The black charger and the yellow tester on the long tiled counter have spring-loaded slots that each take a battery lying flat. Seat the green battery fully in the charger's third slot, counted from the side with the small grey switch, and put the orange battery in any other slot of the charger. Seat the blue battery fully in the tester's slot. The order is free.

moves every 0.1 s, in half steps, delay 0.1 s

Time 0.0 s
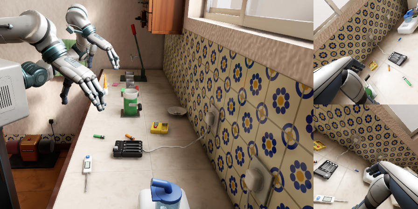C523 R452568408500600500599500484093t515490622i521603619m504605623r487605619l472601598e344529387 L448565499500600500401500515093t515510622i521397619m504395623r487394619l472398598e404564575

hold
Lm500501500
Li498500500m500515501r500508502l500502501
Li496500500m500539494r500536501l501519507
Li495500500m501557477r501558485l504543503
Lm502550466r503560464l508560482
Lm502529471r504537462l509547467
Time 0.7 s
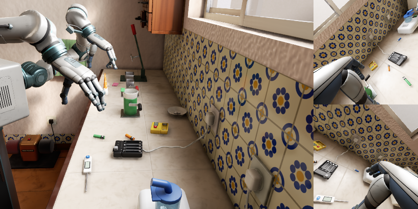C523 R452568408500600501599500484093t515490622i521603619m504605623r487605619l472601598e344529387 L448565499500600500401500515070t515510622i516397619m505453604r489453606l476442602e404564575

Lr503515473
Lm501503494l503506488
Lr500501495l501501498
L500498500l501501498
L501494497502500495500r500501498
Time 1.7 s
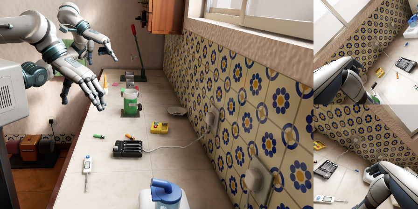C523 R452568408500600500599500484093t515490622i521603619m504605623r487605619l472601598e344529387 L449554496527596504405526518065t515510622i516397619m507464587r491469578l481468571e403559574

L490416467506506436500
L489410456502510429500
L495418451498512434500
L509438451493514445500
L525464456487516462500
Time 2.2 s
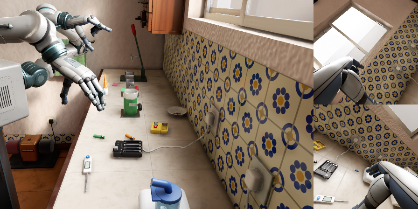C523 R452567408500600501599500484093t515490622i521603619m504605623r487605619l472601598e344529387 L450532484576565500437574525065t515510622i516397619m507464587r491469578l481468570e404554571

L538486456484518472500
L547506456484520481500
L548518453484524486500e508528507
L544528449483528488500e504528509
L535536444483532493500e508532507
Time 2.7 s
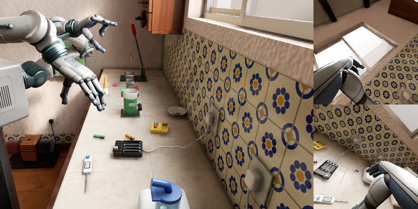C523 R452567408500600500599500484093t515490622i521603619m504605623r487605619l472601598e344529387 L461532471584549475457587524065t515510622i516397619m507464587r491469578l481468570e407560571

L528550444485536496500e508538507
L520562443485542501500e504538507
L508574440486546507500
L495584442488548513500
L482592446492550515500
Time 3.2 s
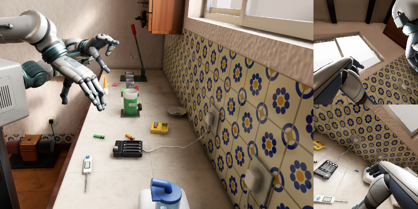C523 R452567408500600500599500484093t515490622i521603619m504605623r487605619l472601598e344529387 L464547455568545443464589527065t515510622i516397619m507464587r491469578l481468570e408567573

L469588453495550516500
L457578459496552513500
L450556467501552506500
L444536474508550498500
L444522481512550489500
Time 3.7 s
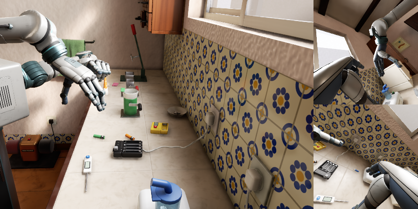C523 R452568408500600500599500484093t515490622i521603619m504605623r487605619l472601598e344529387 L449568442527550418474586544065t515510622i516397619m507464587r491469578l481468570e408576574

L447520489517546485500e504496498
L453528497523542484500e504494496
L462540505530538485500e507494492
L470546515535534485500e506498495
L479554522538530487500
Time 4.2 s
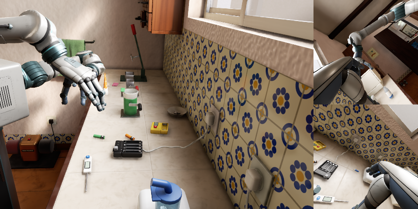C523 R452567408500600501599500484093t515490622i521603619m504605623r487605619l472601598e344529387 L437577442505567426507574567065t515510622i516397619m507464587r491469578l481468570e409575573

L490558530541524488500
L497558535541518488500
L506556539542512490500e506500495
L513554543542510490500e508502494
L517548543540506491500e506498495
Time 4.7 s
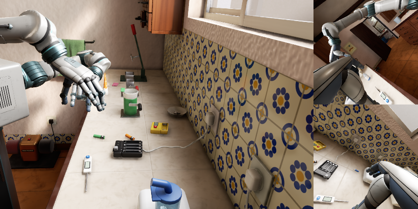C523 R452568408500600501599500484093t515490622i521603619m504605623r487605619l472601598e344529387 L436592452503588453524545586065t515510622i516397619m507464587r491469578l481468570e410574573

L522542543536502491500e504496496
L523536542534500492500e504496496
L522530540530498494500e504498496
L522524536528496493500
L520518530523496493500
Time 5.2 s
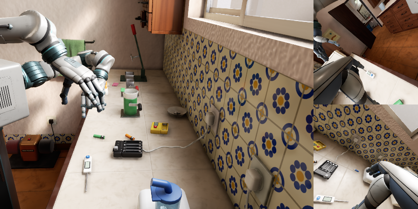C523 R452568408500600501599500484093t515490622i521603619m504605623r487605619l472601598e344529387 L443604466510598485527512596065t515510622i516397619m507464587r491469578l481468570e411574571

L515514526518498495500
L512510519513498495500
L508506512508498498500
L504502507504500498500
L502500504502500499500
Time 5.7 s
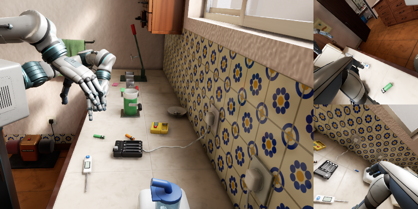C523 R452568408500600501599500484093t515490622i521603619m504605623r487605619l472601598e344529387 L446606471513599496525500597065t515510622i516397619m507464587r491469578l481468570e411573571

L500500500
hold
hold
L500510500t500490500i499508502
L500520500t500488500i499511503
L500530500t500489500
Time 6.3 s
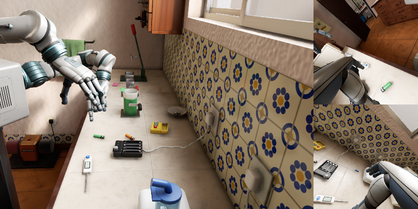C523 R452568408500600501599500484093t515490622i521603619m504605623r487605619l472601598e344529387 L446608471513599497525500597054t515502622i515403620m507464587r491469578l481468570e411573571

L500536500t500489500i500508502
L500538500t500489500i500510502
L500538500t500490500i500511501
L500538500t500493500i500512501
L500538500t500495500i500513500
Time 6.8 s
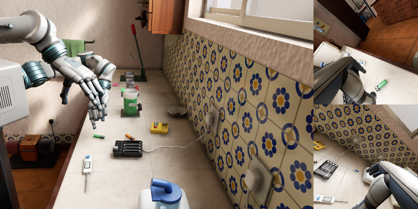C523 R452568408500600501599500484093t515490622i521603619m504605623r487605619l472601598e344529387 L446619471513599497525500597031t515487622i515419623m507464587r491469578l481468570e411576572

L500532500t500496500
L502524499t500495500
L500514500t500493500
L500504500t500500499i500504500m500500499
Lt501486496i502520496m500501497r500501497l501501498
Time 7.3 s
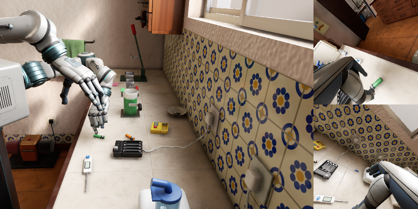C523 R452568408500600501599500484093t515490622i521603619m504605623r487605619l472601598e344529387 L446624471513599497525500597019t515480622i515429623m507464587r491469578l481468570e411577572

Lt500498500i500501500m499500500r500500499l501500500
Lt501485497i502511498m500501498r500500498l501500499
L499502503t499503502i499489502m500499501r500499501l500499501
L497506508i499491501r500500501
L496508511499500498500
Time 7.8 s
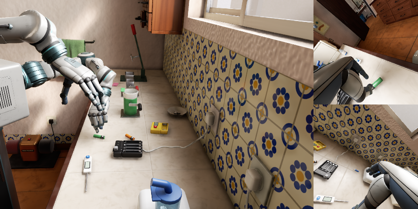C523 R452568408500600501599500484093t515490622i521603619m504605623r487605619l472601598e344529387 L446624472513599496525500597011t515474622i516432623m506464586r492469578l481467570e410577573

L496508509m500500501l501500501
L497506508
L497506508
L498508505
L499510503
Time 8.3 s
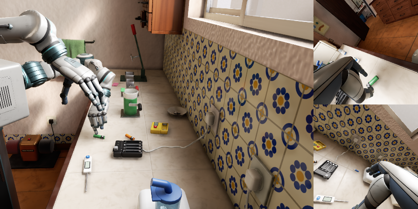C523 R452568408500600501599500484093t515490622i521603619m504605623r487605619l472601598e344529387 L445626474514599496525500597016t515476622i515429623m506463587r492469578l482468571e408579575

L500512500
L500512500
L500510500
L500510500
L500512500
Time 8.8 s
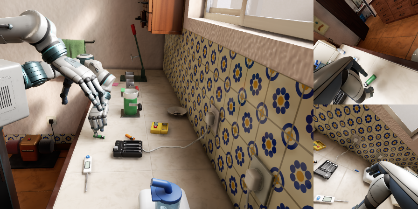C523 R452568408500600501599500484093t515490622i521603619m504605623r487605619l472601598e344529387 L445629474514599496525500597016t515476622i515429623m506463587r492469578l482468571e408579575

L500512500
L500510500
L500510500
L500510500
L500510500
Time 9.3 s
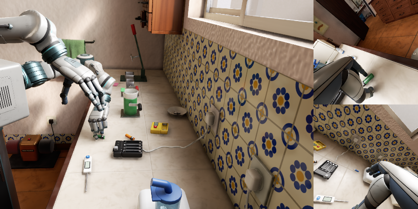C523 R452567408500600501599500484093t515490622i521603619m504605623r487605619l472601598e344529387 L445632474514599496525500597016t515477622i515429623m506463587r492469578l482468571e408580575

L500500500
Lt501500500
hold
hold
hold
hold
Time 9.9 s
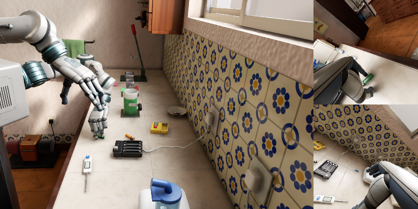C523 R452567408500600501599500484093t515490622i521603619m504605623r487605619l472601598e344529387 L445632474514599496525500597016t515477622i515429623m506463587r492469578l482468571e408580574

Lt500494500i500509499
Li501509499
hold
Lt500495500i500503500
Lt500495500i499500500
Lt500495500i499500500
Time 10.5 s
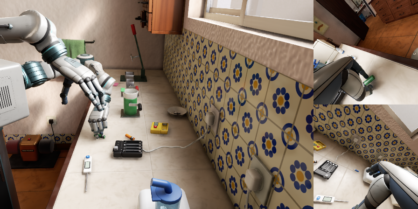C523 R452568408500600501599500484093t515490622i521603619m504605623r487605619l472601598e344529387 L445632474514599496525500597004t515470622i516438622m506464587r492469578l482468571e408580575

Lt500495500i501504500
Lt500495500
Lt500495500i501505499
Lt500496498i500503499m500500499
Lt501491496i501508498m500501497r500501497l501501498
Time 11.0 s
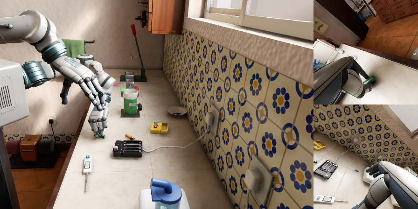C523 R452567408500600501599500484093t515490622i521603619m504605623r487605619l472601598e344529387 L445632474514599496525500597000t515465623i516439622m506464587r492469578l482468571e408580575

Lt502486494i502513497m500502496r500501496l501501496
Lm500502496r500501496l502501496
Li502513496m500502496r500501496l502501496
Lm500502496r500501496l502500496
L500502500m500501496r500501496l501501496
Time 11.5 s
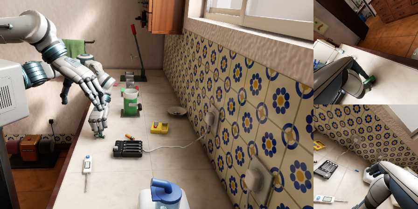C523 R452568408500600501599500484093t515490622i521603619m504605623r487605619l472601598e344529387 L445632474514599496525500597000t515464622i517440622m506466581r492470574l483469565e408580575

Lm500501496r500501496l501501496
L500502500m500501496r500501496l500501496
Lm500501496r500501496
Lm501501496r500501496
Lm501501496r500500496l501499499
hold
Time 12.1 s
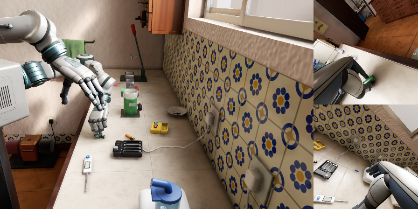C523 R452568408500600501599500484093t515490622i521603619m504605623r487605619l472601598e344529387 L445632474514599496525500597000t515464622i516440622m507468573r492472567l483470558e408580575

Lm500500497r500500497l500499499
L502498499
L504476498501500502500
L510452493501498502500
L530438480500492500500m500499499r500499498
L551436468500486500500
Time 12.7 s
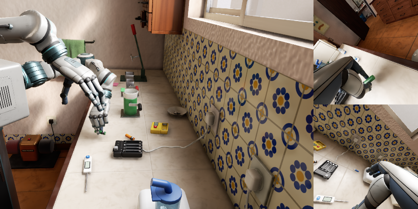C523 R452567408500600500599500484093t515490622i521603619m504605623r487605619l472601598e344529387 L448624472514599497523500597000t515464622i516440622m507468570r492472565l483469557e411577572

L568448457500482500500
L576466451500482500500
L581482448500482500500
L583494447500480500500
L583506447499482498500e541482430
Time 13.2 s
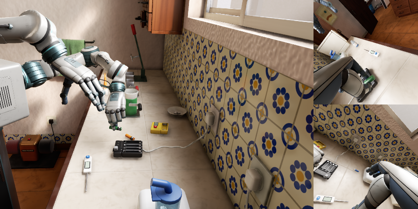C523 R452567408500600500599500484093t515490622i521603619m504605623r487605619l472601598e344529387 L469615459513599500505499600000t515464622i516440622m507467570r493471564l483469557e422565556

L579518451499484498500
L558528464499488498500
L536532478
L516522492499498498500
L504510500
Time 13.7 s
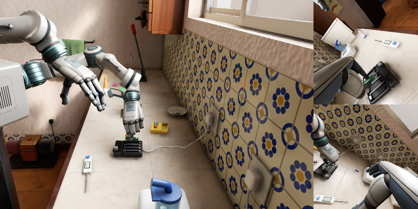C523 R452568408500600500599500484093t515490622i521603619m504605623r487605619l472601598e344529387 L482621451513599501497499600000t515464622i516440622m507467570r493471564l483469557e429564544

L501502502
hold
hold
L497504504500496500500
L494506505499492498500
L494506505499490498500
